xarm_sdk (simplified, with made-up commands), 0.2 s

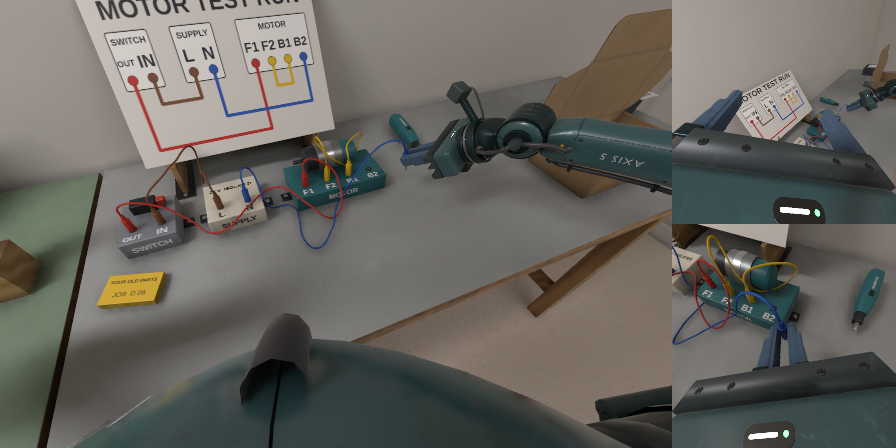R 561 -230 102, 63 49 -60, 70 -70 16, 11. L 354 256 460, 87 -49 -7, -47 -77 -43, 110. Base. Head -9 49. Camera 107 -12 447, 65 -10 -75, -15 -99 0
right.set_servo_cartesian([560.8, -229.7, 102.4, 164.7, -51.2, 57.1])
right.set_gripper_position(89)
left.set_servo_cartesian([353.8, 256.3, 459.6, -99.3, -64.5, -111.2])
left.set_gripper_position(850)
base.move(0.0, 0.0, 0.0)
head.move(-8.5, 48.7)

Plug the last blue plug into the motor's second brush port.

right.set_servo_cartesian([560.9, -217.7, 100.4, 173.1, -57.4, 49.4])
right.set_gripper_position(1)
base.move(0.1, 0.0, 0.0)
